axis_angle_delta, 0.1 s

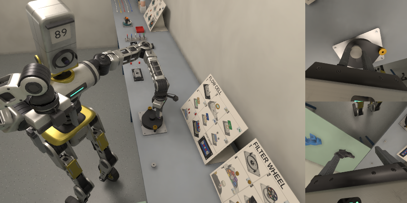R 327 -236 1313, 0 0 -100, 0 100 0, 110. L 345 343 926, 0 0 -100, 17 -99 0, 34. Base. Camera 769 -427 1833, -38 62 -68, 84 55 3

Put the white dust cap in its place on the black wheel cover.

left position: 0.1 -0.1 -0.4; gripper: 0.1
base: 0.0 0.0 0.0
